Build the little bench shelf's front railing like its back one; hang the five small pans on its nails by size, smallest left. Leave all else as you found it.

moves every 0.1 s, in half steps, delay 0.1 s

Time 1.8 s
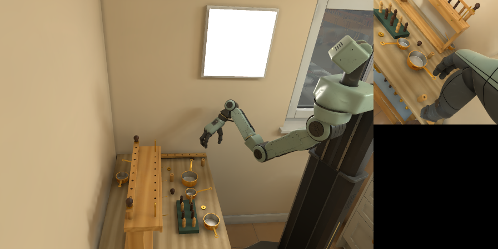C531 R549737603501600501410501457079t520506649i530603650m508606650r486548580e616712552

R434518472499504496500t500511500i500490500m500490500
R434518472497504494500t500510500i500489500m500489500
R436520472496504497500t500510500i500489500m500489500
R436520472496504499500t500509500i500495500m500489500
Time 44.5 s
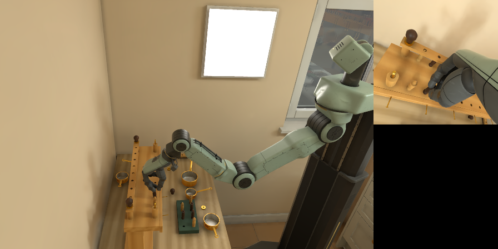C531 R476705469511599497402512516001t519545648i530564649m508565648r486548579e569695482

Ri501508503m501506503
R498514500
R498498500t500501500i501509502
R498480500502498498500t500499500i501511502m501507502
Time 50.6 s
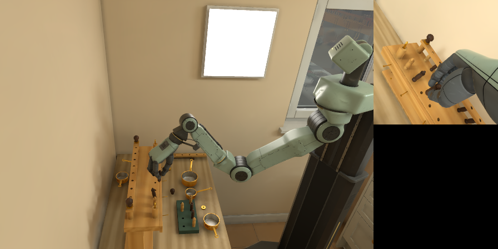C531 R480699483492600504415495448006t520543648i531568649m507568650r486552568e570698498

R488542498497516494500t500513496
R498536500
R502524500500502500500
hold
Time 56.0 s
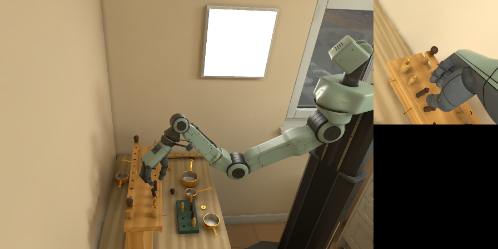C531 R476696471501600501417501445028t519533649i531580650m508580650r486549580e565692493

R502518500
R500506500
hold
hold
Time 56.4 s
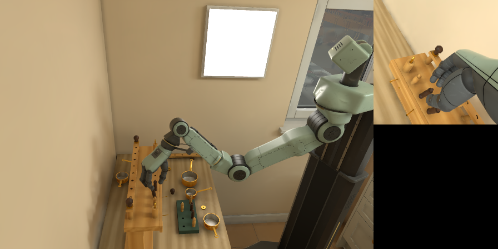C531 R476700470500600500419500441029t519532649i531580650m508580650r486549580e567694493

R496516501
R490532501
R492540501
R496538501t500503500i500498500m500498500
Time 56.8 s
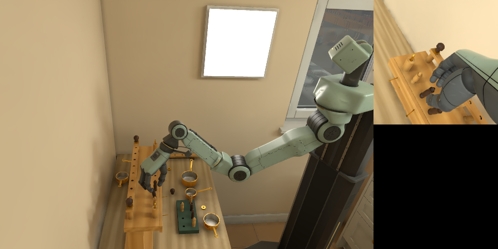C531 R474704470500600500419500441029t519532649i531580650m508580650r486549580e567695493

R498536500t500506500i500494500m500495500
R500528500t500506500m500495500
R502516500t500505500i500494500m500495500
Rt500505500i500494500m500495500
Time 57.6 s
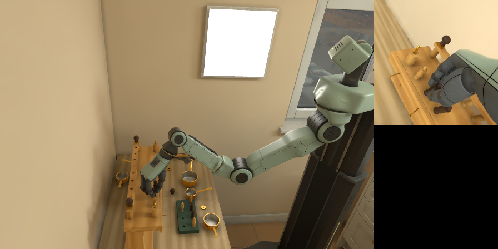C531 R474712470500600500419500442009t519542649i531569651m508571650r486549580e570698493

Rt501510496i499495498m500497497
Rt501511496m500496498r500500496
Rt501515495i499493497m499494497r500500497
Rt502516494i498491497r500500497
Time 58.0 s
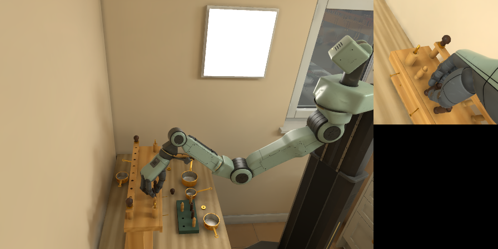C531 R474712470500600500419500442006t520544648i531569650m508570649r486549575e570698493

Rt502517494m499493497r500501497
Rt502517494i498491497r500501497
Rm500493497r500501497
Rr500501497
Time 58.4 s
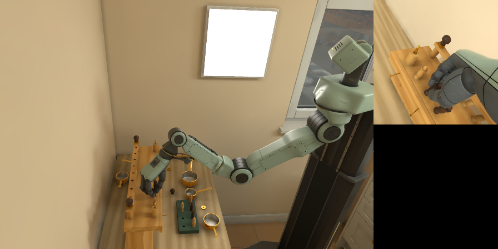C531 R474712470500600500419500442005t520544648i531568650m507569649r486550571e570698493

R500496500
Rt501516495m500494498r500501498
hold
R500496500
Rt501514495i498492497r500501499
Rm500495497
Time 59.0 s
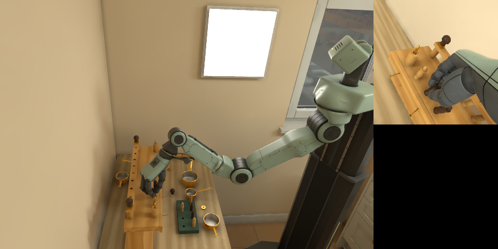C531 R474712470500600500419500442005t519544648i531568650m508569649r486551567e570698493

R502496500t501513496m500495498
R508496501
R510500501t501514495i499492497
R508504501
R506510501
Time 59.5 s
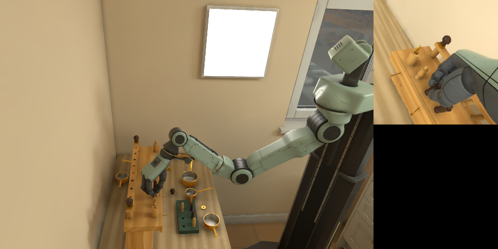C531 R475712470500600500419500442005t519544648i530568650m508569649r486552567e571699493

R504516501
R504520501t501507498i499496499m500497499
R502520500t500499500i500501500m500499500
Rm500501500
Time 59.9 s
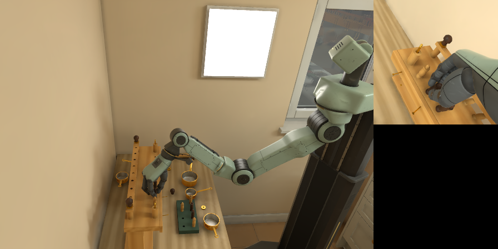C531 R476713470499600499419499442005t519545648i531568649m508569649r486552567e572700493

Rt500499500i500501500
Rt500499500i500501500m500501500
Ri500501500m500501500
Rt500495500i500505500m500505500r500500501
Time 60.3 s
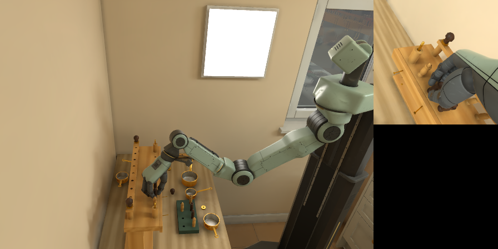C531 R476715470500600500419500442009t519542648i531570650m508571649r486552567e572701493

Rt500491500i500510500m500510500r500498506
Ri499510500m500511500
Rt501494500i499505500m500505500r500499506
Rr500499506
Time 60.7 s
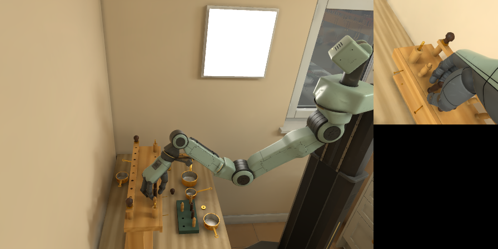C531 R476715470500600500419500442026t519535648i531579650m508580649r486550572e572701493

R502500500m500498500r500499506
Rr500499504
hold
R500500500
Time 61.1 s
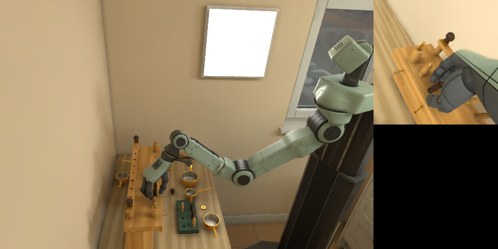C531 R476715470500600500419500442029t520532648i530580650m508580649r486549579e572701493

Rr500500501
R500498500
R500482500
R500464500
R498448500
R498444498
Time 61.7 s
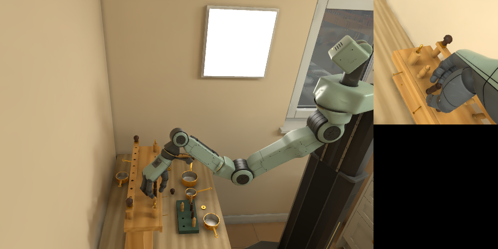C531 R476712470500600500419500442029t520532648i530580650m508580649r486549580e571699493

R498450498
R500464500
R500480500
hold
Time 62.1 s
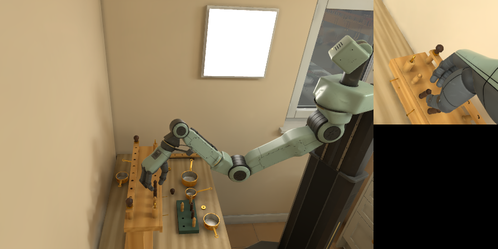C531 R476700470500600500419500442029t520532648i530580650m508580649r486549580e567694493

hold
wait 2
R503486508
R507476519502500500500
R514482547502500498500
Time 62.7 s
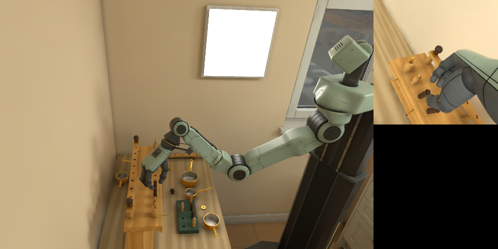C531 R476699470500600500419500441029t520532648i530580650m508580649r486549580e566693493

R524498576501502496500
R536512594501502496500
R545522599501502496500
R553534596501500496500
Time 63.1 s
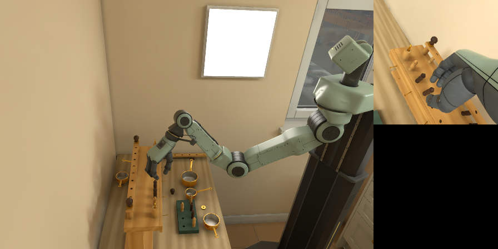C531 R481698485502600501418502442029t520532648i530580650m508580649r486549580e568695501

R560542587
R566556572502500500500
R570570557
R568582540500498502500
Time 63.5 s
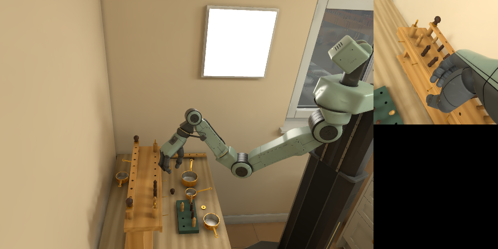C531 R494707505502600502418503443029t520532648i530580650m508580649r486549580e578705511

R564592524499498504500
R561600518498498502500
R555602519498498502500
R548600526
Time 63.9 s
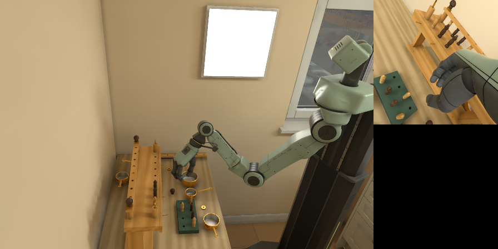C531 R507724511500600501419500442029t520532648i530580650m508580649r486549580e597720512

R542598529500500498500
R529586524
R516574516
R505556507500500500500
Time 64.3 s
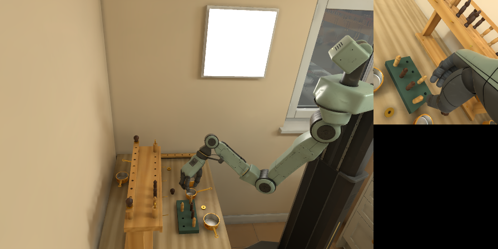C531 R518748517500600500419500441029t520532648i530580650m508580649r486549580e612728510

R502538502
R500518500
hold
hold
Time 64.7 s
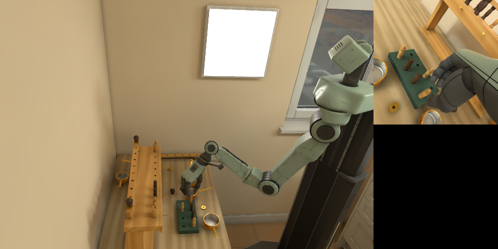C531 R519757518500600500419500441029t520532648i530580650m508580649r486549580e615729509

R500514498
R500530498
R500538498
R500536498i500499500m500499500
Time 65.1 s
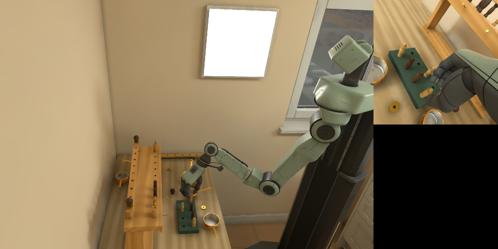C531 R519761518500600500419500441029t520532648i530580650m508580649r486549580e616730509

R502532500t500503500i500496500m500496500
R500524500t500507500i500493500m500492500
R500514500t500510500i500490500m500490500
Rt500510500i500496500m500496500
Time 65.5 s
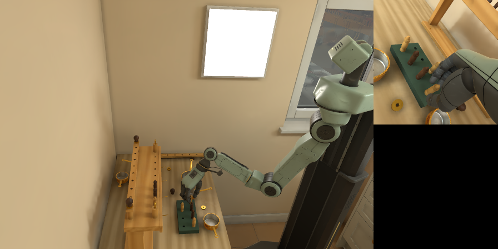C531 R519768518500600500419500441022t520535648i530576650m508576650r486549580e618730508

Rt500502500i500495500m500496500
Rm500497500
Rt501509497i499494498m500495498r500500498
Rt502523491i498490496m499491495r500500496
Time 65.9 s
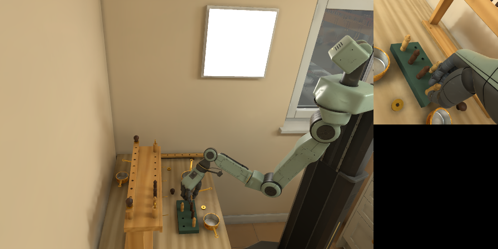C531 R518768518500600500419500441010t520541648i531570650m508570650r486549580e618730508

Rt504531487i498487494m499488493
Rt503528488r500500496
Rt503528488i497485494m500487494r500500497
Rt503525489i496482493r500500497
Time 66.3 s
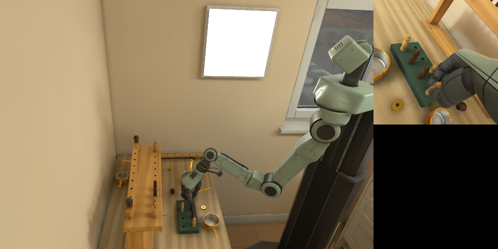C531 R518768518500600500419500441002t520547646i532570650m507567648r486549576e618730508

R502498500t502523490i496483493m500489495r500501497
R502482500t502522491i496484494m499490496r500501497
R500460498t501520492i497486495m499492496r500501497
R498438498500502498500t501518493m500493497r500501497
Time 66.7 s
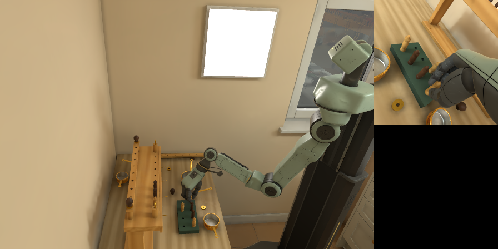C531 R519768518500600500419500441002t521547647i532570650m508566648r486549572e618730508

R494424497499504496500t501517494r500501497
R483406496499508496500t501515494i497487495m500494497r500501498
R475394497499510494500t501515495i497489496m500495498r500501499
R472386500499512496500t501514495
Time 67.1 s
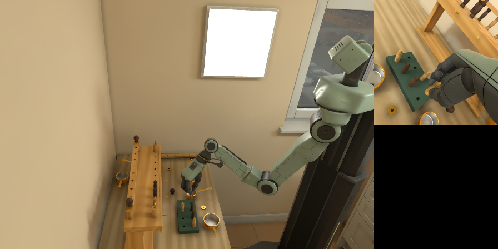C531 R518753517501600500418501443002t520546647i532569650m508566648r486551568e612728510

R468386502500512498500t501513495
R462388499500510500500m500496498
R455392496500510500500t501513496
R446400487500510500500t502515495i497488496m500494498
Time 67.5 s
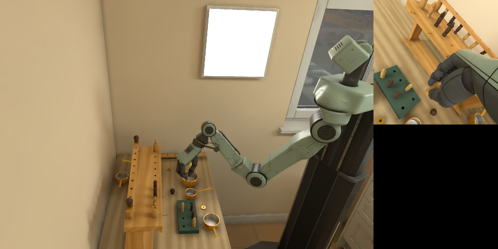C531 R511728517503600500413502451003t520546647i532569650m507566649r486552567e596719514

R434408474500510502500
R422426460501510504500
R415444449501510504500
R411466439500510502500t501513496i497489496m500495498
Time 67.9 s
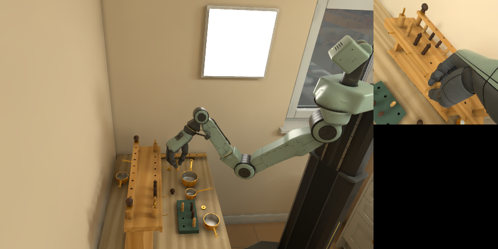C531 R495705512502600500409501459003t520546647i532569650m507566649r486552567e580706513

R415488432500508502500t501512496m500496498
R427510437501504504500i497490496
R447524450501502504500t501511497m500497499
R472532471501502504500i497491497
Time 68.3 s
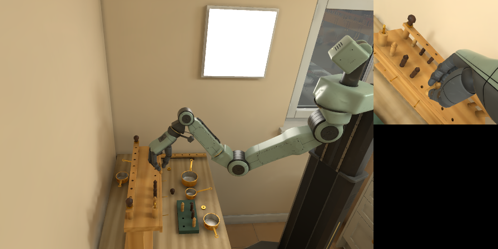C531 R477701498502600500407501464003t520545647i531569650m507566649r486552567e569697505

R491534491t501510497
R500524500i498491497m501498499
Rt501509497i498491497
Rt501508498
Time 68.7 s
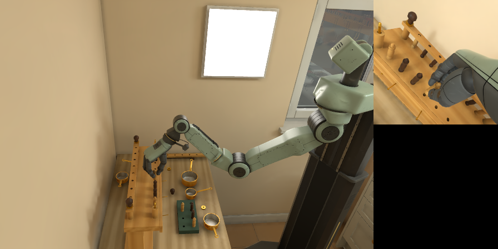C531 R473707494500600500407500464003t520545648i531569650m507566649r486552567e570698503

Rt501507498m500498499
R502502500t500506498i498492497m500499499
R502510504499500504500
R503516506495500509500t500506498
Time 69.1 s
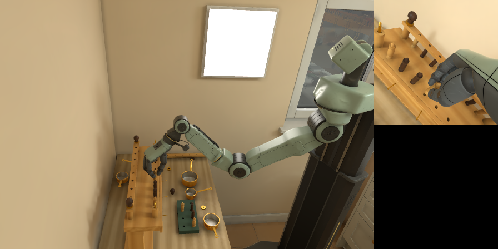C531 R473707494500600500407500464004t520545648i531569650m508566649r486552567e571698503

R502520504497500508500t501507498
R502520502499500504500t501509497i498491497m500498499
R500520500
R500518500
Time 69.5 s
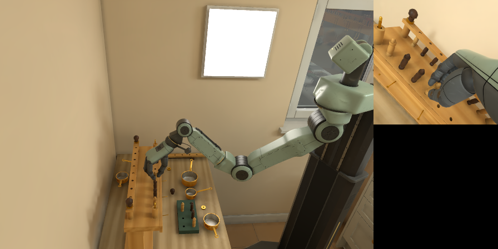C531 R474710495495600498407494464004t520545648i531569650m508567649r486552567e574703503

R500516502t501510497i497490496
Ri497489496m501497499
Rt501511496
R500510500t502512496
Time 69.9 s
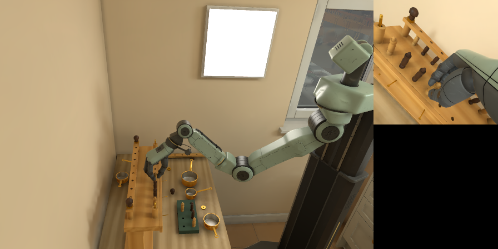C531 R474712495494600498407494464003t520545648i531569650m507566649r486552567e575703503

Rt501509497i498492497m500498499
R500508500t500503499i499497499m500499500
R500504500502500498500t500499500i499500500m500501500
R498502498505500489500i500501500
R496496499508500481500t500499500m500501500
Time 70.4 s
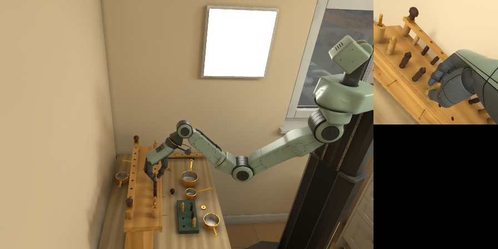C531 R474712495494600498407494464005t520544648i532570650m508567649r486552567e575703503

R496484497509500479500t500499500i500500499m500502500
R495472495507500479500t500497500i499502499m500504500
R497476494504500487500t500496500i499503500m500505500
Ri500503500m500504500
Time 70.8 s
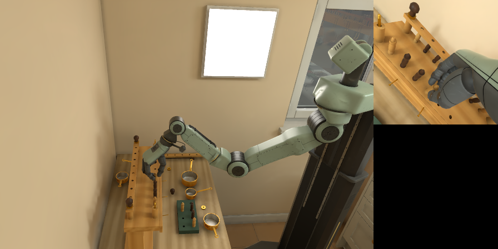C531 R473709495510599504407511464010t520541648i531572650m508569649r486552567e567694502

Rr500499501
Ri500501500m500502500r500498506
R500500500t500499501m500502501
Rr500499507
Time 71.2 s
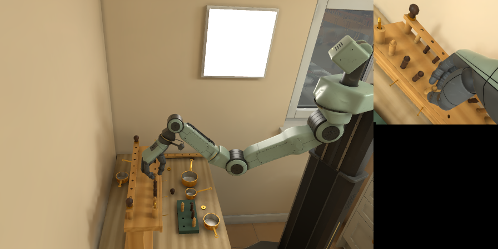C531 R473708494511599504407512465016t520539648i531574650m508573649r486551568e566692501

R500490500t500502501i500497501m500498501r500499507
R500474500t500505500i500496500m500496500r500499506
R500472500t500506500i500494500m500495500
R502484500t500505500i500495500m500495500
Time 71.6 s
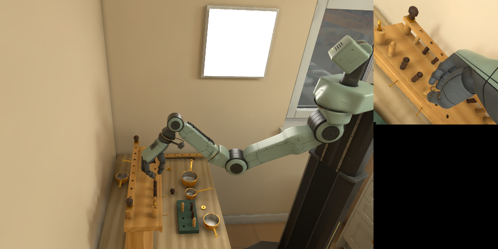C531 R473705494511599504407512465013t520540649i531573650m508573650r487548579e565691501

R500492500t500507498i499496499m500497499r500500499
Rt500501500i500498500m500499500r501500500
R500500500m500499500r500500501
R502504500r500500501
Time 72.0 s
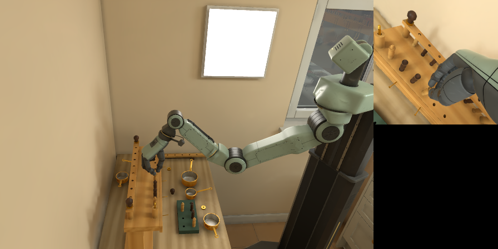C531 R473703494511599504407512465002t520547648i531567650m508568649r487548579e564690502

R500508500
R500514500
R500518500
R502518500
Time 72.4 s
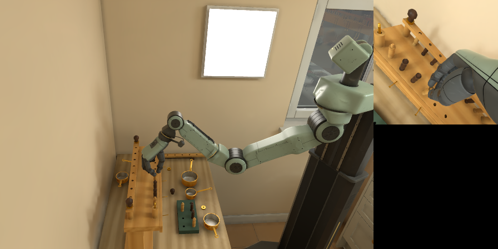C531 R473705494511599504407512465004t520545649i531567650m508568650r487548580e565691502

R502516500
Rm501504503
R500512498m501505504
Rt500501499m501507504
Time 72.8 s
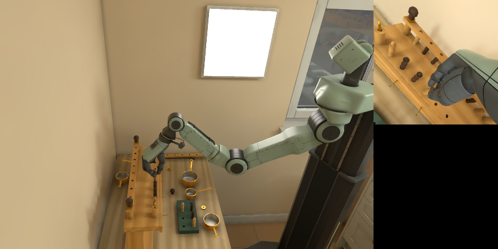C531 R473706495511599504407512465002t520544649i531567650m508564647r487548580e566692501

hold
R502502498t499502499m501509505
R500484498m501510506
R501462504500498500500t500497500i500504499m501513504
R504446514500496502500t500493500i500507499m500510500
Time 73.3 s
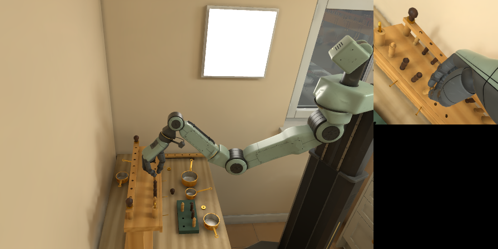C531 R473705494511599505407512465004t519545648i531567650m509570651r487548580e565691501

R519446536501488508500t500489501i500510500m499506498
R538460564502476514500t500490501i500510501m499504498
R556492573502466516500
R569534568502460514500m500501499
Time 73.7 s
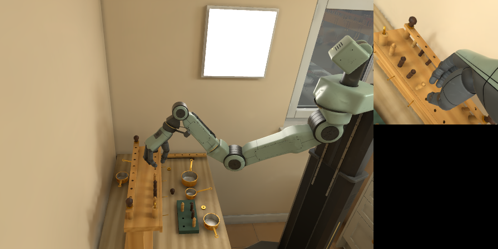C531 R477694502504600507411507455024t519535649i531578650m508580651r487548580e565690507

R577568547501460508500
R576586522501462504500
R573594501500464498500
R569596487497464494500
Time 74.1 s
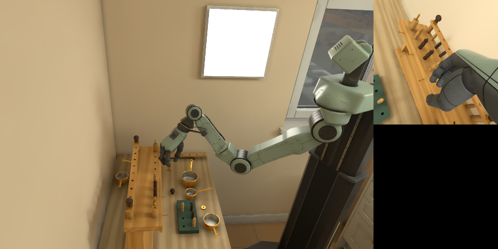C531 R493706513493600507427500431029t519532649i531580650m508580650r487548580e578704515

R557600476495466491500
R546604470494466489500
R532608470495470491500
R513610476495478495500
